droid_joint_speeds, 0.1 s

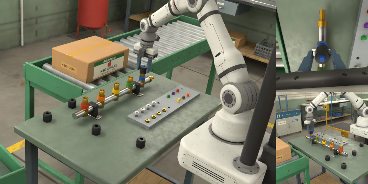R joints 18 41 88 0 51 -116, 635 -182 118, 0 0 -100, -99 -16 0, 43. Torso joints 520. Base. Camera -378 1245 866, 52 -73 -45, -77 -63 12

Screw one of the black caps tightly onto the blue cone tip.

[0.00, 0.00, -0.01, 0.00, 0.01, 0.02, 0.82, 0.000, 0.000, 0.000, 0.00]
